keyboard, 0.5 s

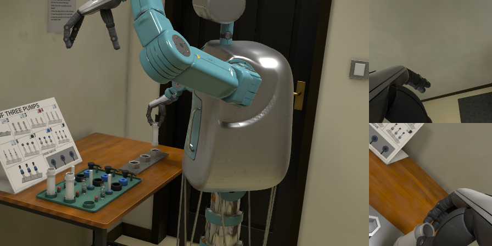R -87 597 2193, 0 100 0, -92 0 40, 20, tips 15 31 124, 21 66 125, 4 65 125. L -221 156 1294, 0 100 0, 99 0 11, 96, tips 15 12 123, 21 -106 124, 4 -106 125. Base. Camera 761, 2 26 97, 100 -7 0

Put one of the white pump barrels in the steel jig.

R> d4 f17 w10 x15 thumb -1 -1 1 middle 1 -1 0
